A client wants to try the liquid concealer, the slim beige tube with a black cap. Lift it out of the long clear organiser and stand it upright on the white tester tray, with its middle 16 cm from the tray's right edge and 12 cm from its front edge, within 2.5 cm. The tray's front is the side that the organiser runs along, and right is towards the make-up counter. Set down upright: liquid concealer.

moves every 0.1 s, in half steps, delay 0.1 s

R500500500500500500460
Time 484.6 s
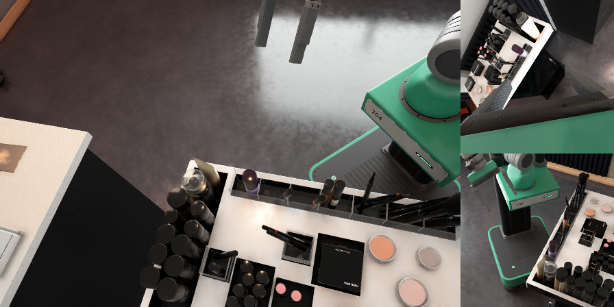C562 R502623369470578445446534577110e596561377

R505504487503504497460
R513508466505512491460
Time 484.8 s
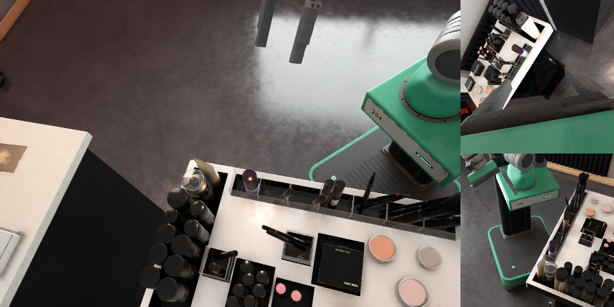C562 R502623368470578445446534577110e596561377

R523512439509520487500
R530516425515526484500
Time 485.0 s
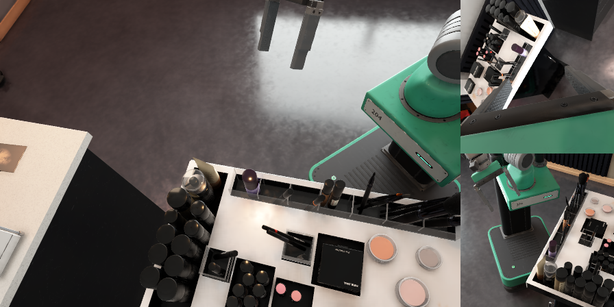C562 R503624364470580448451534580109e599561376

R532520415519530485460
R531520413520530486460
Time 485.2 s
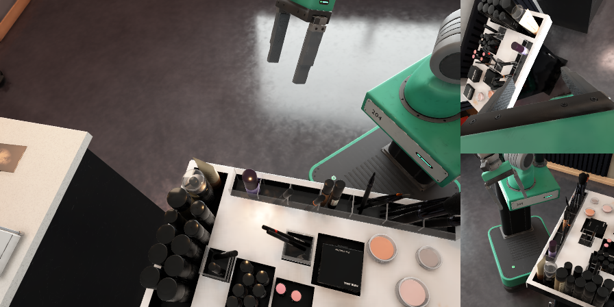C562 R506626357470584455460532586091e606561372

R531518413522530490460
R531518418522530495462
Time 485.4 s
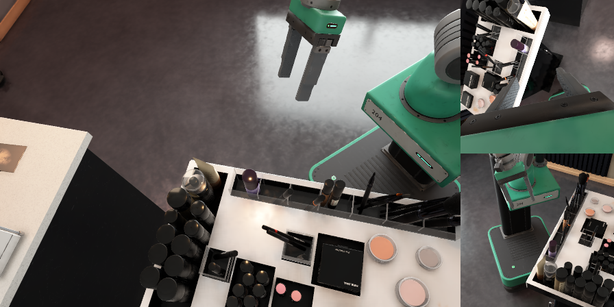C562 R509628348470588464471528592073e615563371

R530516421522530499500
R527516424520530504500
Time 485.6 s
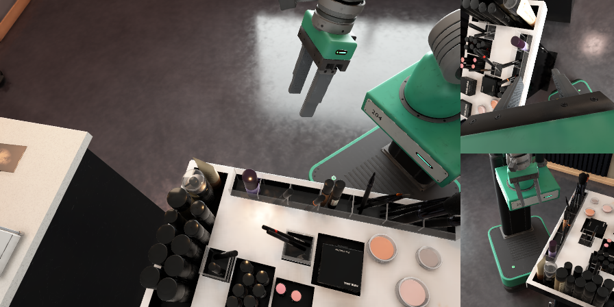C562 R512630340469591474481521596055e622565376

R526514422519528507500
R527516420520530511500
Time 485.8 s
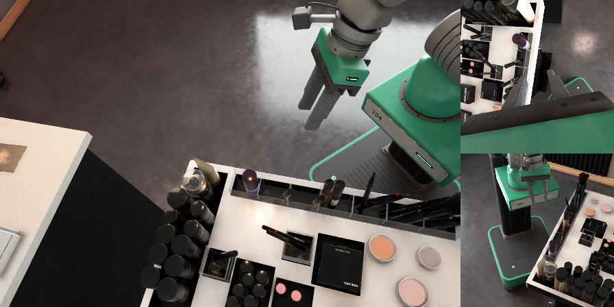C562 R515631332466592483490515598040e622566384

R527516415520530515500
R527516413517530519500
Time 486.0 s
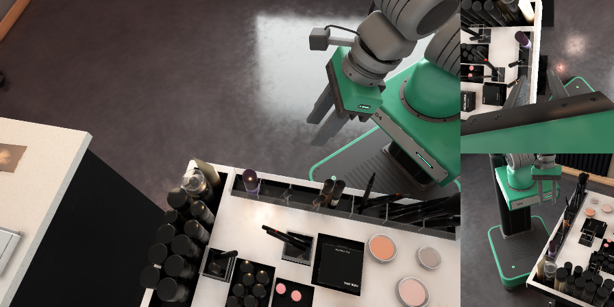C562 R518633325461592493499508600040e616565389

R525512419514528522500
R523512430510524522500
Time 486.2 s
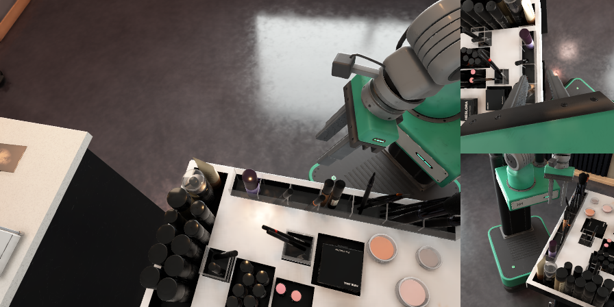C562 R520634316455589501509503600040e607563386

R518510443508520518500
R510506469
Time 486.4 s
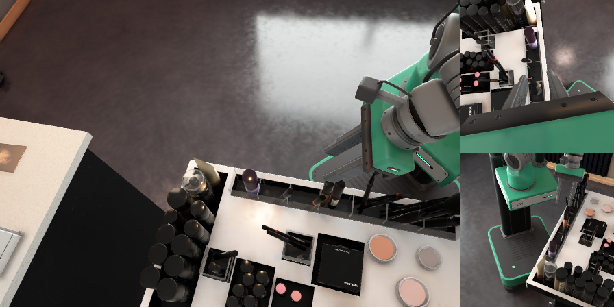C562 R523635309449586508516500599040e601562379

R503502488502504504500
hold
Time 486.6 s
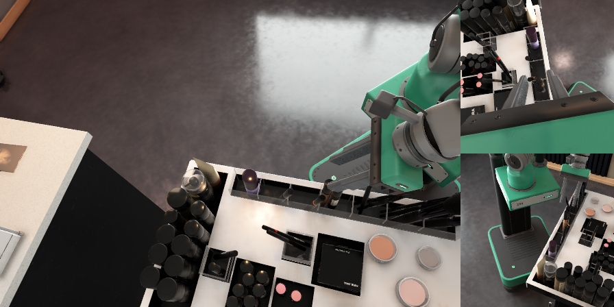C562 R523636306447584511520500598040e599562373

hold
R498502501
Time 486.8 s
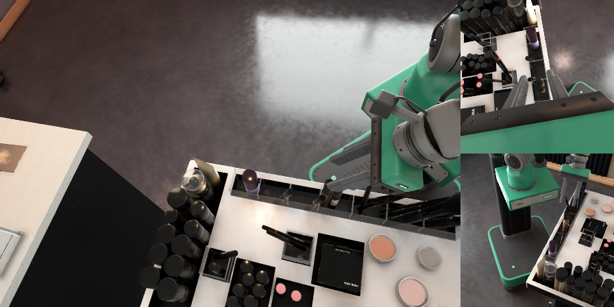C562 R523636307447584511520500598040e599562373

R495514502499502498500
R488526503
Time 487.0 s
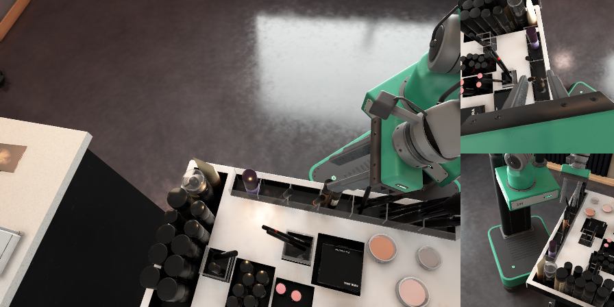C562 R523636307447584511520500598040e599562373

R488538503499502498500
R488542503499502498500
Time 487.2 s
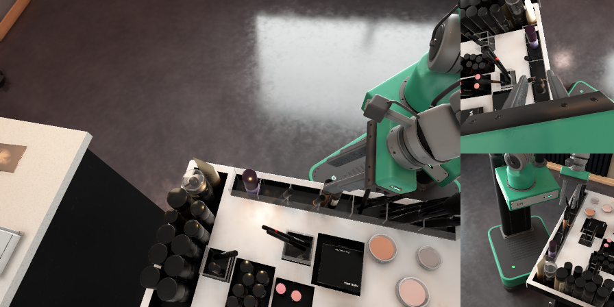C562 R522639307448584511521500598040e599562372

R494538501
R496532502
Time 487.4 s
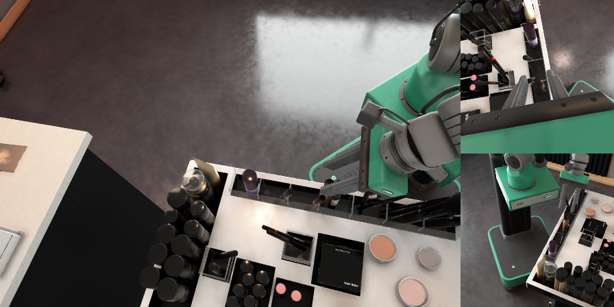C562 R521643307448585511522500598040e598562372

R498524501
R498516501
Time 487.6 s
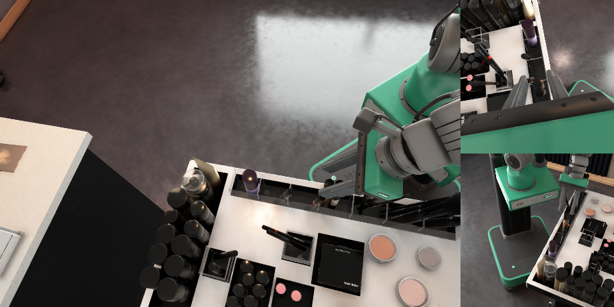C562 R521646307448585512522500598040e598563371

hold
hold
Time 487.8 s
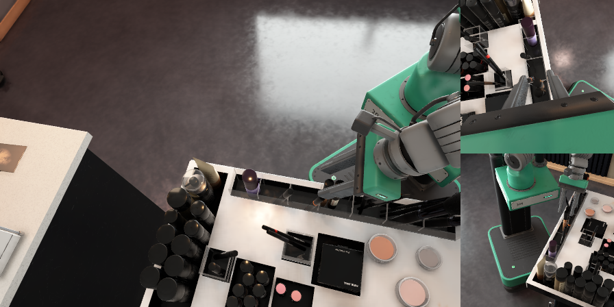C562 R521648307448585511521500598040e598563371

R500500500
R500500500500500500472
R500502500
hold
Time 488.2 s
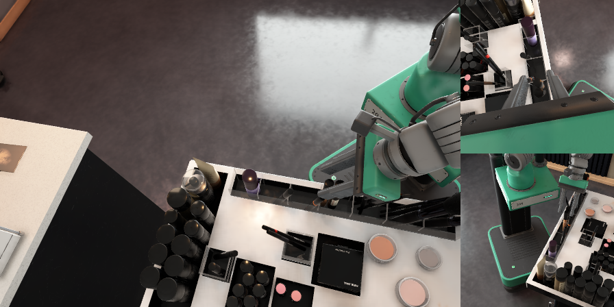C562 R521648307448585511521500598040e598563371

hold
hold
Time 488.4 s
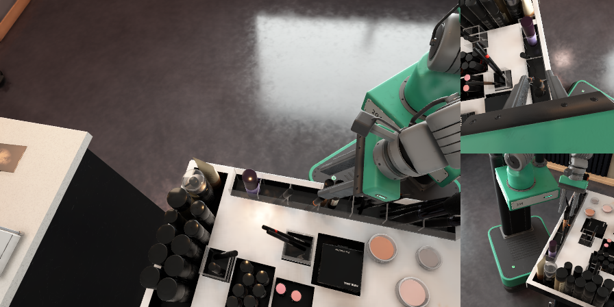C562 R521648307448585511522500598033e598563371

hold
hold
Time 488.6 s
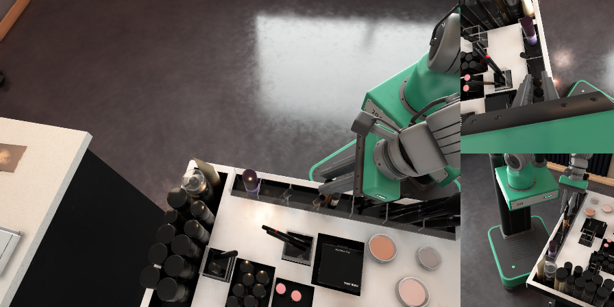C562 R521648307448585511522500598017e598563371

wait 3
R500486500
R500470500
